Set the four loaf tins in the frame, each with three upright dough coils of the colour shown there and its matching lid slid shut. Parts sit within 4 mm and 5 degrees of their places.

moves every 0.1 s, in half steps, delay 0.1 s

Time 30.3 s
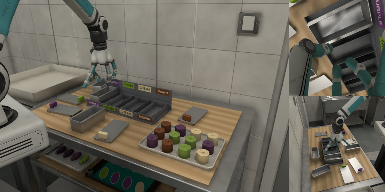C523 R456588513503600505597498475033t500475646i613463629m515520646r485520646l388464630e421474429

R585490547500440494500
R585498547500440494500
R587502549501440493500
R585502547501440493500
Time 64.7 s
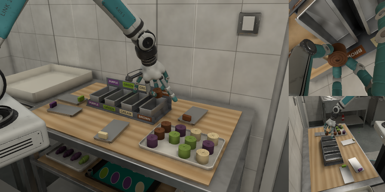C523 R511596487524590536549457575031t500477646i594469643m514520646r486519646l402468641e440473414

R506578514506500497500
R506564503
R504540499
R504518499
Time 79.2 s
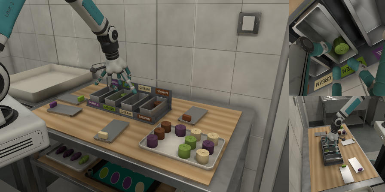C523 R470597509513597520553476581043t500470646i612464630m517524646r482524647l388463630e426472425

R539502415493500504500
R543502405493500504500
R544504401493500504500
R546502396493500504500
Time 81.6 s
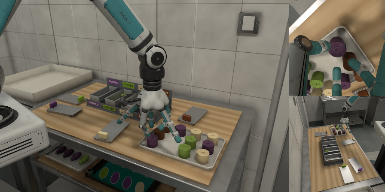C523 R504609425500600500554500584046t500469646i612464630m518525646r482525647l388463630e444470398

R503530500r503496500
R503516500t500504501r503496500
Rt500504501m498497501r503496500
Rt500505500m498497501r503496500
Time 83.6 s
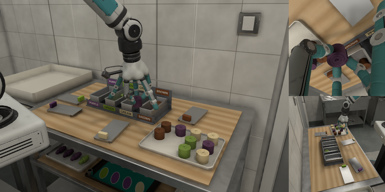C523 R488587455509599513554484583031t500477646i597468642m515520646r487518646l402468641e422460398

R452502598511500494500
R452502598511500494500l503501501
R452502598510500496500l503501502
R452502598510500496500
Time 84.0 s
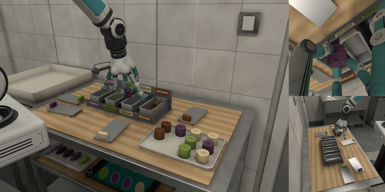C523 R477587477514597520553476581031t500477646i597468642m515520646r487518646l405469642e420461404

R452502598511500494500
R452502598511500494500
R452502598511498494500
R452502598511498494500
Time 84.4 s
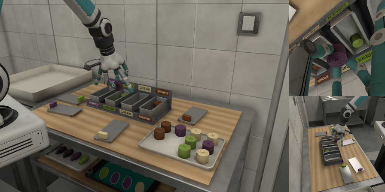C523 R466587498518595526552468579031t500477646i597468642m515520646r487518646l406469643e418464413

R452506598511500494500
R453514597513500496500
R457536587511500494500
R464556574511500494500
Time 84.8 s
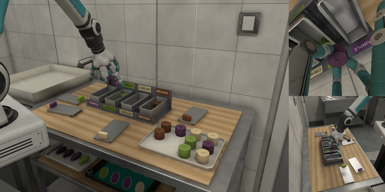C523 R456589520522591534550459577031t500477646i597468642m515520646r487518646l406469643e416469424

R481574548
R497582520504498499500
R506570503
R506550500
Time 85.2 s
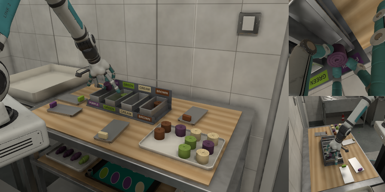C523 R452604528525589537548455575031t500477646i597468642m515520646r487518646l406469643e417477435

R506524500
hold
hold
hold
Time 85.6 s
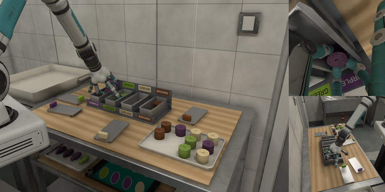C523 R452609528525589538548455575031t500477646i597468642m515520646r487518646l406469643e417479437

hold
hold
R504500501
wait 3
R503506500t500503499m497497498r502497499
R503512500
R504512501
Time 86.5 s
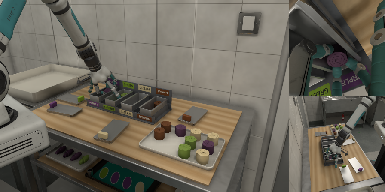C523 R452610528525589538548455575031t500476646i597468642m514520646r487518646l406469643e418479438

R504508501t500503499i504499497m498498499r502498499
Rt500501500i501500499m499499500r501500500
Rt500500499i501500500m501500500r499500500
Rt500499500m501501500r499501500
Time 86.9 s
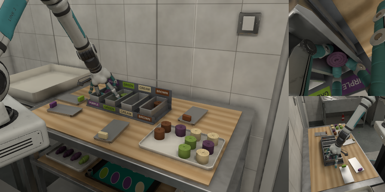C523 R452611529525589538548455575032t500476647i596469643m514520646r487519646l406469643e418480438

hold
Rt500499500m501501500r498501500
Rt500497499i502499499m503503500r496504500l498499499
Rt500496499
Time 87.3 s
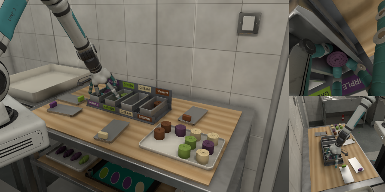C523 R452611529525589538548455575034t500474647i598468642m514521645r487519646l406469643e418480438

Rt500498500m504504501r496504501
Rm504503501r495504501
Rm505503501
R507500507
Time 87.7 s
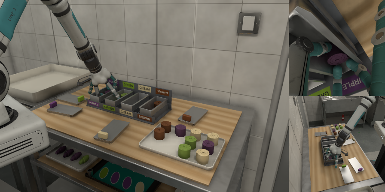C523 R452611529525589538548455575039t500471646i598468641m515523645r486523645l404468642e418480438

R511500511r495502501
R511498511m505501502r495501502
R509496508
R507486504
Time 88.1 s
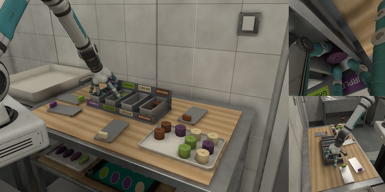C523 R453610530525589538548455575042t500471646i598468642m517524646r484524646l404468642e418481439

R504478501r496500501
R500470497
R497468492499502501500m498499500r501499500
R497466486490502507500i507498495m497498499r503500499l492498494
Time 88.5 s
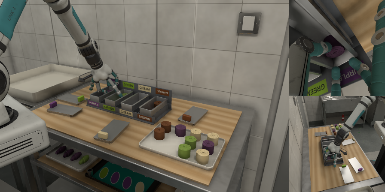C523 R453605530525589538548455575044t500471646i598468642m520525647r480523647l404468642e417477435

R493466479479500513500i508498494l490497493
R490470479475500517500i512496491m498499500r502500500l489497492
R488476480475500517500m499500500l490497492
R493488487i506498495l493498494
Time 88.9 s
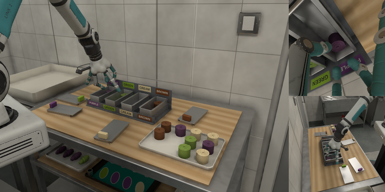C523 R450598526516596525552470580041t500471646i605466636m517523646r483523646l394465635e417476433

R499496496496500504500i504499497
R501502499499500501500i504499496l497499498
Ri504499496
R506502497t500498500m501502500r499502500
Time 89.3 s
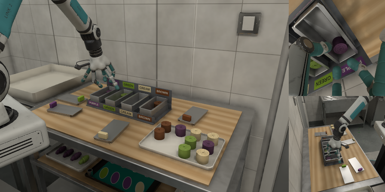C523 R449597525513597520553476581041t500471646i610464632m517523646r483523647l387463629e417476433

R517500486499502501500t500497500m502502500r498502500
R534500471499504504500l498500498
R552502456499506504500
R564502443497508503500l498499498
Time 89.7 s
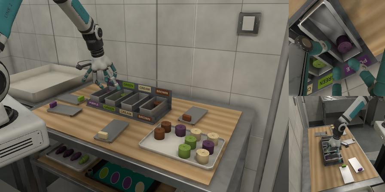C523 R454597520512597519555477580046t500469646i613464629m518525646r482525647l389464631e420474430

R571502433496512504500
R577500430497512506500
R578500428497512506500l499500499
R578502428496512504500
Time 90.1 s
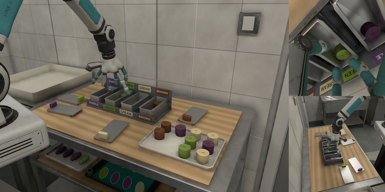C523 R469597506510598517562480576046t500469646i613464629m518525646r482525647l387463629e426472424

R578502428496512504500
R578502428496512504500
R578502428496512504500l498499498
R578502428496512504500
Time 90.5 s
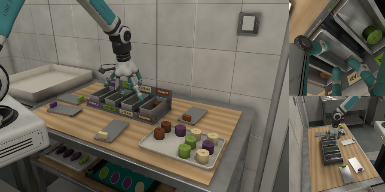C523 R485597490508599513569485570046t500469646i613464629m518525646r481525647l389464631e432471418

R578502428494512503500
R578502428493512504500
R578502428496512504500
R578502428496512504500
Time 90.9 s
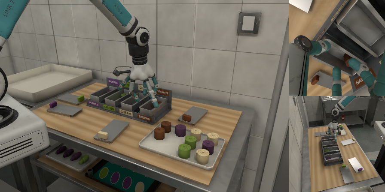C523 R501597474506599509576490565046t500469646i613464629m518525646r481525647l387463629e440473414

R578502428494512503500
R578502428494512503500
R578502428496512504500
R578502428494512503500
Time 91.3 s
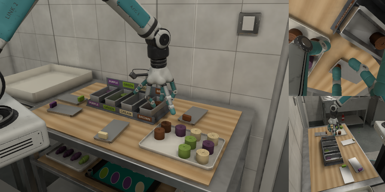C523 R517597459504600506581494558046t500469646i613464629m518525646r481525647l387463629e448476409

R578502428494512503500
R577504430494512503500
R574504433494512503500
R570504437496510501500
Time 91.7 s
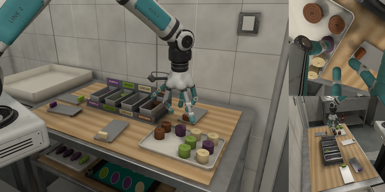C523 R535597441501600502587498550046t500469646i613464629m518525646r481525647l387463629e457481405

R557506447496508501500
R543508461496506501500
R525506480
R511504494500502500500
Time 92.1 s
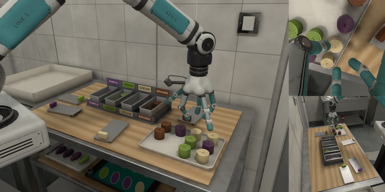C523 R543598433500600500589500546046t500469646i613464629m518525646r481525647l387463629e462485402

hold
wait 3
R503504500
hold
R503504500
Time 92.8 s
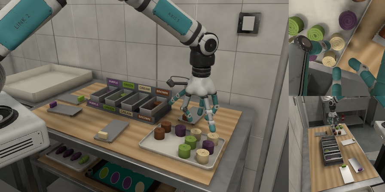C523 R544598433500600500589500545046t500469646i613464629m518525646r481525647l387463629e462485402

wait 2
R503530500
R501554501
R501564501
R504554501t500501500m499499500r501498500
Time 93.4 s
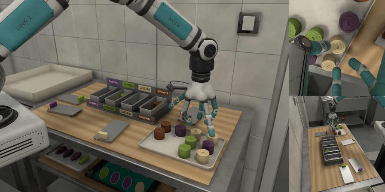C523 R543605433500600500589500545046t500469646i613464629m518525646r481525647l387463629e465489403

R503542500t500505500m497497500r503496500
R503530500
R503516500t500505500m497497500r503496500
Rt500505500m497496500r503496500
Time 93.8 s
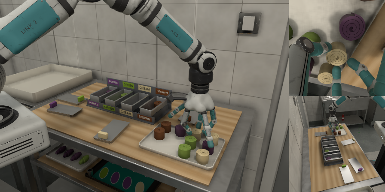C523 R543613433500600500589500545038t500473646i613464629m516522646r484522647l387463629e467492404

Rt500502500r503496500
Rm500499499r501498499
Rt500505497i498501502m498497498r503496497l502501502
Rt500507497i494502505l505502505
